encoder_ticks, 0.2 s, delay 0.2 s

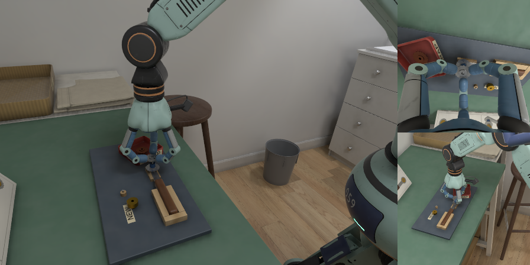R joints 1 36 88 1 48 -98, 542 -5 51, 0 1 -100, -11 99 1, 24, tips 0 -22 132, 16 9 131, -17 9 131. Torso joints 269. Base. Camera 426 492 396, 3 -88 -48, -100 -5 4
2056,2457,3050,2056,2590,937,24,0,-22,132,16,9,131,-17,9,131,269,0,0,2048

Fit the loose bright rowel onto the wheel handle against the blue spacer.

2056,2467,3053,2056,2577,937,9,0,-20,131,15,7,130,-15,7,130,269,0,0,2048
